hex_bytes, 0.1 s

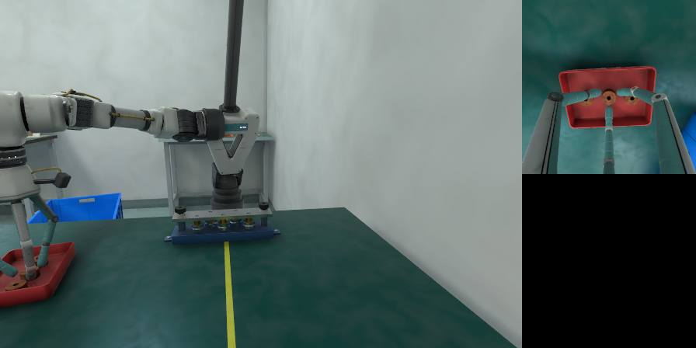R -448 305 487, 0 100 0, -23 0 -97, 36, tips 0 -24 200, 21 12 200, -21 12 200. Base. Camera 329, 0 24 97, 100 0 0

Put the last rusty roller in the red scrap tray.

80D7F66EC800800800B2F8007B680083C8218007C5827800800800800
